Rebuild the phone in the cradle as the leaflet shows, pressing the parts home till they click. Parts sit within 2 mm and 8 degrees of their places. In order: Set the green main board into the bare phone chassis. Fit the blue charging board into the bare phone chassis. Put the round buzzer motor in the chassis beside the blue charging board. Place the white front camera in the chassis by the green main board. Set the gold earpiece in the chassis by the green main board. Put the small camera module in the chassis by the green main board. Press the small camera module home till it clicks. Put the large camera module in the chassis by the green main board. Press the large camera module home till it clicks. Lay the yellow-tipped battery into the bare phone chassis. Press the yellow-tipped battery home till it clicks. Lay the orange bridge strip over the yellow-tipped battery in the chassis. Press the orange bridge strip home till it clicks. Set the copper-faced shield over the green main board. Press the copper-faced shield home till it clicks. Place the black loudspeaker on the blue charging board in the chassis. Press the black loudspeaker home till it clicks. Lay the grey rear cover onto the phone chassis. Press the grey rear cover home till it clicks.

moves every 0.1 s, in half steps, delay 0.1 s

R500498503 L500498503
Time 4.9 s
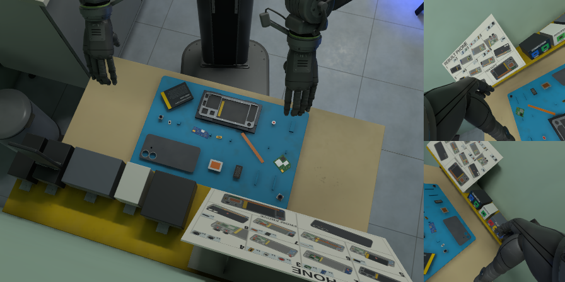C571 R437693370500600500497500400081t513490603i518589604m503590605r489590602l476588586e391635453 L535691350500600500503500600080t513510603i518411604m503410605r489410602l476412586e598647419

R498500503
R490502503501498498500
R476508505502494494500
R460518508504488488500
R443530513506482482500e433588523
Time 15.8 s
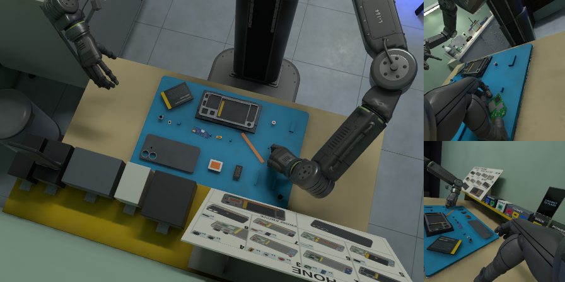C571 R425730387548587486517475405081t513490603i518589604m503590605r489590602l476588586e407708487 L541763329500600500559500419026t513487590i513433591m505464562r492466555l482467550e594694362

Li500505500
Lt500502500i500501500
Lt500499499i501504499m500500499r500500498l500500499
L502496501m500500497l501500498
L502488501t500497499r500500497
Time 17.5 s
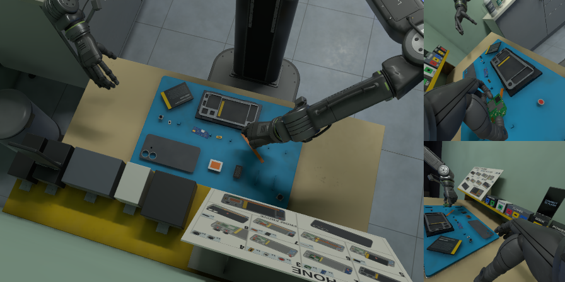C571 R425730387548587486518475405081t513490603i518589604m503590605r489590602l476588586e407708487 L524751345510599497598490485023t513486591i514436591m505463556r492466550l482466545e604673365

L457498553492438497500e428434500
L457500553494440498500e454492491
L455500549491438499500
L447500553487426498500
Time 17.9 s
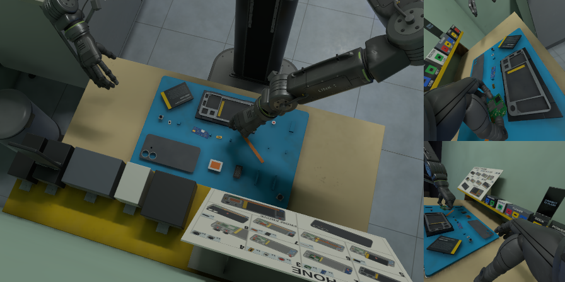C571 R425730387548587486518475405081t513490603i518589604m503590605r489590602l476588586e407708487 L515751353514599497597487522023t513486591i514436591m505463556r492466550l482466545e593661365

L436496560481412499500
L423496572478402499500e351528490
L418496579476396500500e309510511
L423502575477402498500e298498533
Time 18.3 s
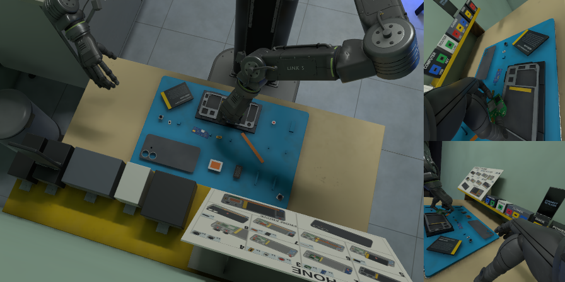C571 R425730386548587486518475405081t513490603i518589604m503590605r489590602l476588586e407708487 L506751363518598496576489563023t513486591i514436591m505463556r492466550l482466545e580668361

L436512567477414498500e307490555
L456520550482438497500e350490556
L476526530488462499500e406500540
L492524511e452508522
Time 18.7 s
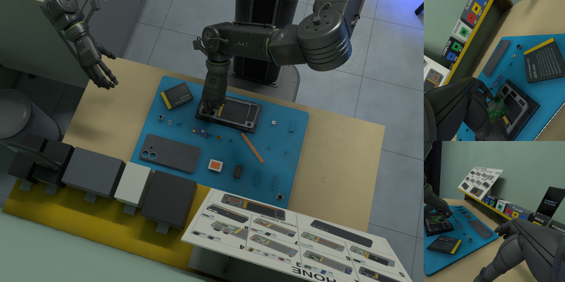C571 R425730387548587486518475405081t513490603i518589604m503590605r489590602l476588586e407708487 L494753374522597494536498593023t513486591i514436591m505463556r492465550l482466545e548667368

L500518503
hold
L502504501
hold
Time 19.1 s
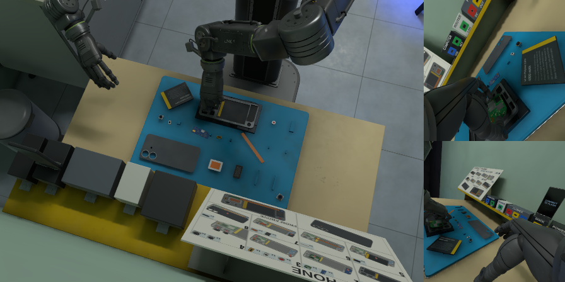C571 R425730387548587486518475405081t513490603i518589604m503590605r489590602l476588586e407708487 L492756375523597493529500596023t513486591i514436591m505463556r492465550l482466545e542668370

hold
hold
hold
L503500502500500503500
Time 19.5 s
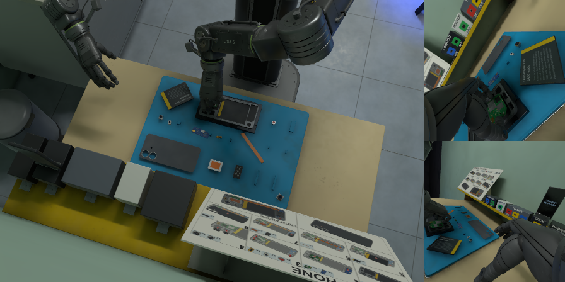C571 R425730387548587486517475405081t513490603i518589604m503590605r489590602l476588586e407708487 L492757375523597493529500596023t513486591i514436591m505463556r492465550l482466545e542668370

L503500502501500506500e510510493
L505500504502500507500e515516489
L506500502504500508500
L506500499504500508500
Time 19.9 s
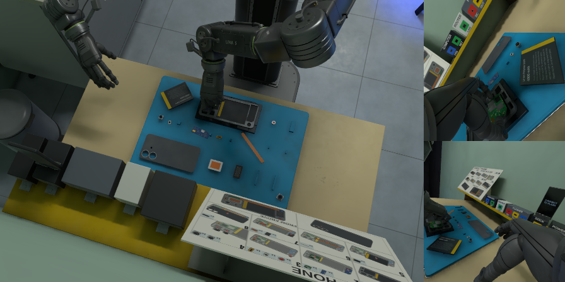C571 R425730387548587486517475405081t513490603i518589604m503590605r489590602l476588586e407708487 L492757375521598494529500596023t513486591i514436591m505463556r492465550l482466545e543669369

L504502501504500508500e518514489
L504506501502500507500
L504510501
L502510501500500503500
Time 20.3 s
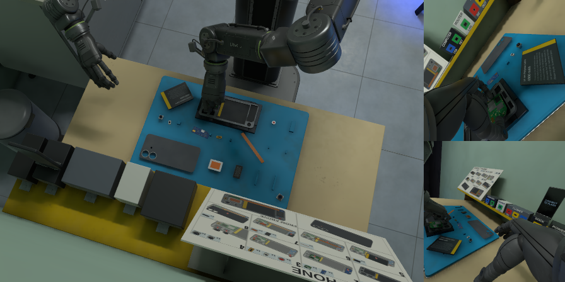C571 R425730387548587486517475405081t513490603i518589604m503590605r489590602l476588586e407708487 L493758375517599496529499596023t513486591i514436591m505463556r492465550l482466545e547671368

L499508502
hold
hold
L503500502
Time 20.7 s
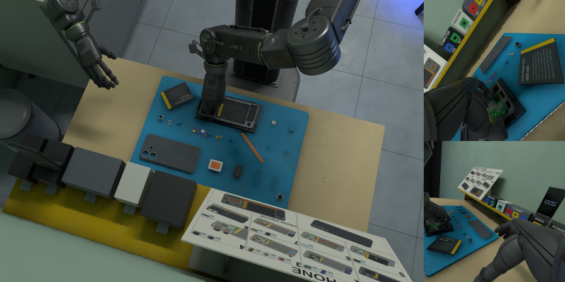C571 R425730387548587486517475405081t513490603i518589604m503590605r489590602l476588586e407708487 L492759375516599496529499596023t513486591i514436591m505463556r492465550l482466545e547673367

hold
hold
Lt500498499i500502500
Lt500501500i500501500
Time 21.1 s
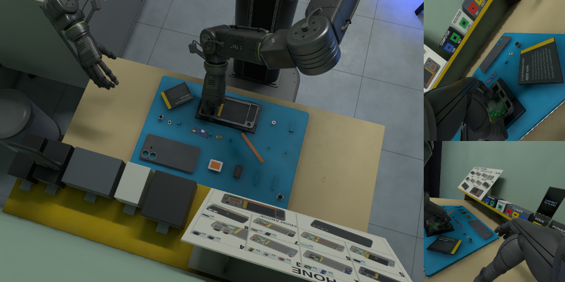C571 R425730387548587486517475405081t513490603i518589604m503590605r489590602l476588586e407708487 L492759375516599496529499596023t513486591i514436591m505463556r492465550l482466545e547673367

Li500499500
Lt499502500i500498499
Lt500502500i500497500
Lt500502500
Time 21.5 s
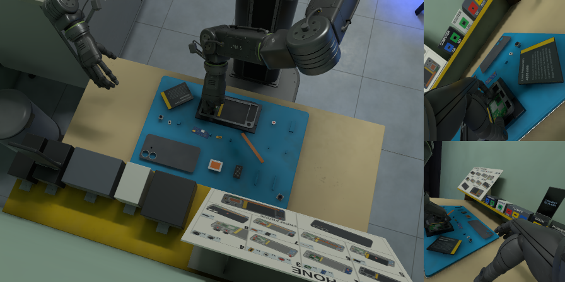C571 R425730387548587486518475405081t513490603i518589604m503590605r489590602l476588586e407708487 L492759375516599496529499596025t513487591i513435591m505463556r492465550l482466545e547673367

Lm500500503r500500502l500500501
Lm500500504r500501504
L502492501m500500505
L502482501r500500503l500500501
L502478501r500500502l500500501
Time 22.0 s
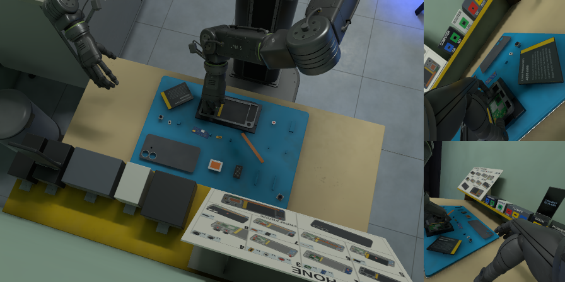C571 R425730387548587486517475405081t513490603i518589604m503590605r489590602l476588586e407708487 L492759375516599496529499596027t513489591i513433591m505464560r492466553l482466546e547673367

Lm500500501l500500501
Ll500500501
Ll500500501
Ll501501503
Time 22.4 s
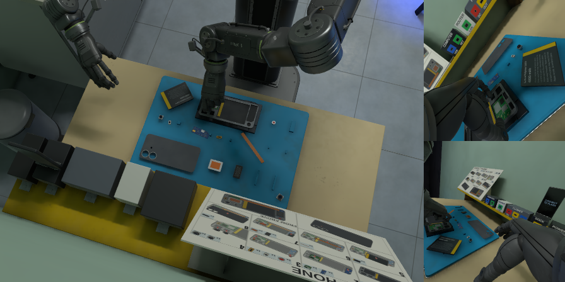C571 R425730387548587486518475405081t513490603i518589604m503590605r489590602l476588586e407708487 L492756375516599496529499596027t513489591i513433591m505464562r492466555l482466547e547671367

hold
L503496500t500497500i500503500
L499486492500508503500t500494500i500505500
L495478479502522507500e525468496
L485478457506544512500i500505500
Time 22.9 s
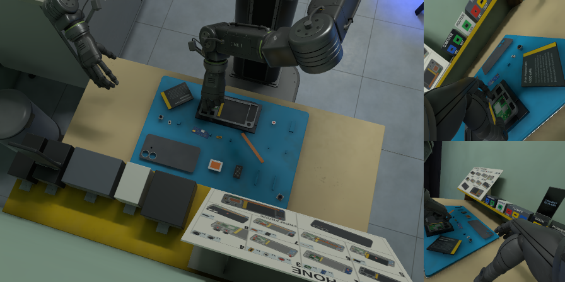C571 R425730387548587486517475405081t513490603i518589604m503590605r489590602l476588586e407708487 L492756375516599496529499596024t513487591i513435591m505464562r492466555l482467550e548671367

L477484436508566516500e588500470
L469492418507582520500i500502500e617548459
L467498409505588521500t500503500i500501500e619558463
L472514413502582521500t500496499i501507498m500500499r500500499l500500499e587554476
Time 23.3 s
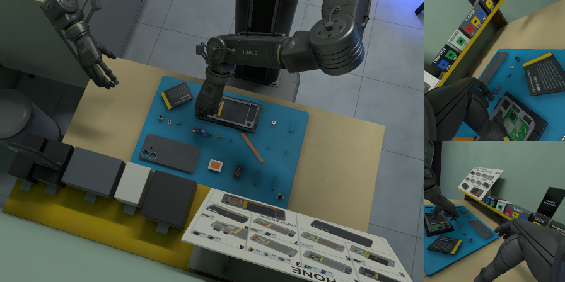C571 R425730387548587486517475405081t513490603i518589604m503590605r489590602l476588586e407708487 L488753366507600497558498582018t513483591i514440591m505464562r492466555l482467550e560669363

L477526426499570519500t501498500i500501500m500500501r500500501l500501500e551540488
L484536454497546515500t501494499i501504499m500500499r500500499l500500499e522534494
L492538477499526509500t501500500i499496501m500500501r500500501l500500501e502532497
L499530492
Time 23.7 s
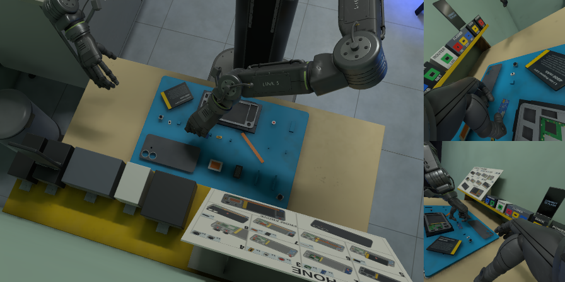C571 R425730387548587486517475405081t513490603i518589604m503590605r489590602l476588586e407708487 L483757353496600497586505551014t514481590i514443591m505464562r492467555l482467550e571677360

L501520498
L503508500i500499500
hold
hold
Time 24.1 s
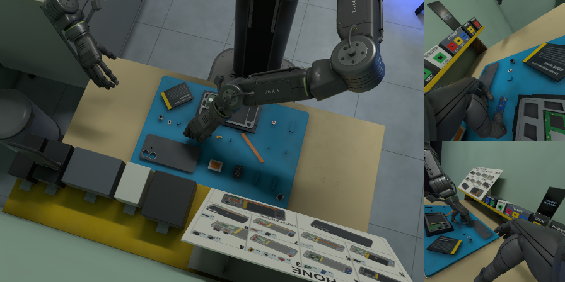C571 R425730387548587486517475405081t513490603i518589604m503590605r489590602l476588586e407708487 L482761352494600497588506547016t514481590i514440592m505464563r492466556l482467550e571680360

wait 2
L503504502
L503508502
L503512500
L503512500
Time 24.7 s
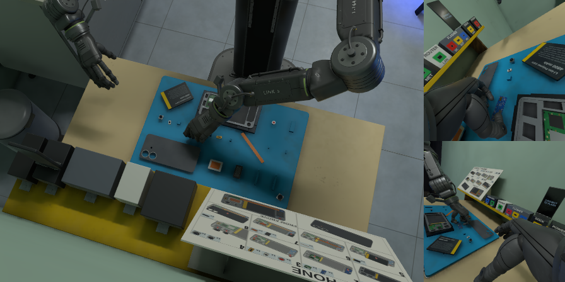C571 R425730387548587486517475405081t513490603i518589604m503590605r489590602l476588586e407708487 L483761352494600497588507548016t514481590i514440591m505464563r492466556l482467550e571681360

L498508499
L497502498
L494500498
L492498497
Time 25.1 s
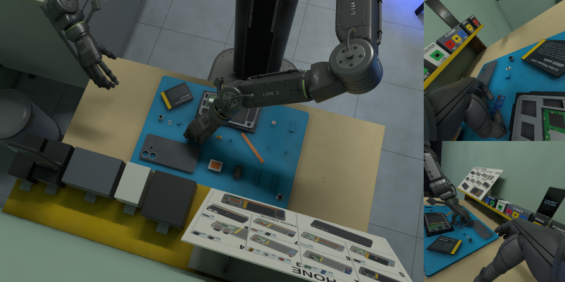C571 R425730387548587486518475405081t513490603i518589604m503590605r489590602l476588586e407708487 L482763352494600497588507548016t514481590i514440591m505464563r492466556l482467550e570682360

L492498497
L492498497
hold
hold
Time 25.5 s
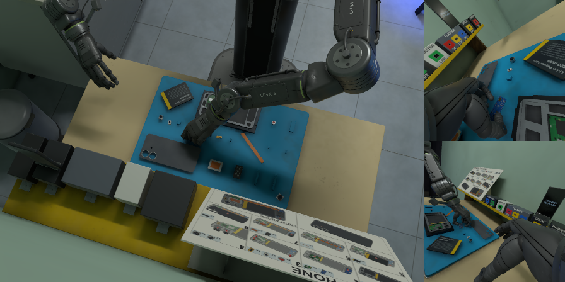C571 R425730387548587486517475405081t513490603i518589604m503590605r489590602l476588586e407708487 L481763351494600497588506548016t514481590i514440591m505464563r492466556l482467550e569682360

L506500502
L511498505
L511490505
L508482503
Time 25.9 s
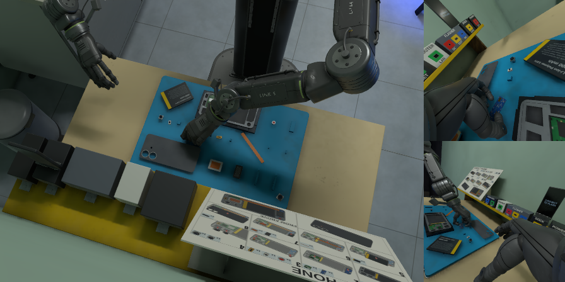C571 R425730387548587486518475405081t513490603i518589604m503590605r489590602l476588586e407708487 L481763351494600497588507548016t514481590i514440591m505464563r492466556l482467550e569682360

L503480502
L503484502
hold
hold
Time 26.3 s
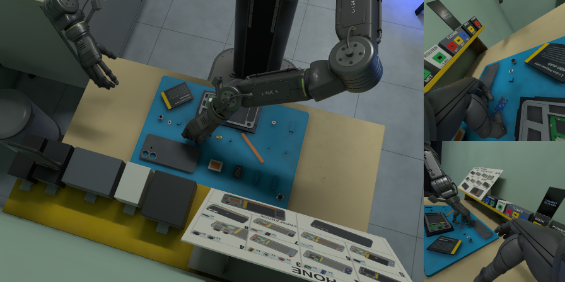C571 R425730387548587486518475405081t513490603i518589604m503590605r489590602l476588586e407708487 L481761351494600497588507548016t514481590i514440591m505464563r492466556l482467550e570680360

L502498501
hold
hold
L502482501500494500500t500498500i500501500
L503468502501486498500t500494498i501506498m500500498r500500498l500500498
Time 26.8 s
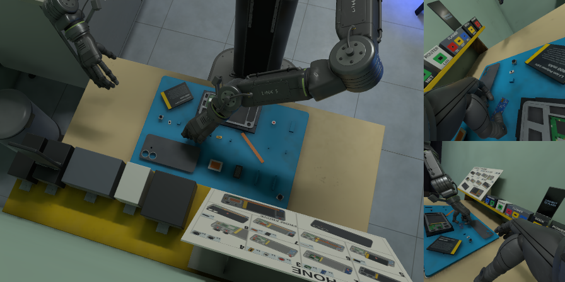C571 R425730387548587486518475405081t513490603i518589604m503590605r489590602l476588586e407708487 L481760351494600497588507548016t514481590i514440591m505464563r492466556l482467550e570680360

L503464500502464497500t499498500i500502500m501500500r500500499l500500499e488478503
L504472498506446495500t500493498i501506498m500500498r500500498l500500498e478492503
L502496497508438493500t500502501i500498501m500500501r500500501l500500501e473520503
L504518498506444492500
